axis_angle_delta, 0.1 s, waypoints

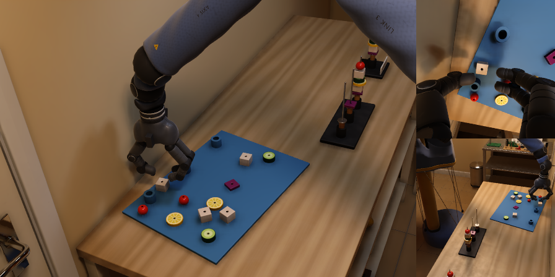R 635 -859 62, 0 0 -100, -94 34 0, 37, tips 0 -31 159, 15 29 160, -15 29 160. Base. Camera 546 177 897, -3 -81 -58, -99 9 -8

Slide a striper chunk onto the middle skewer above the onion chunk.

position: 0.0 0.0 -2.0; gripper: 3.7; thumb: 0.0 0.0 0.0; index: 0.0 0.0 0.0; middle: 0.0 -0.1 0.0
base: 0.0 0.0 0.0
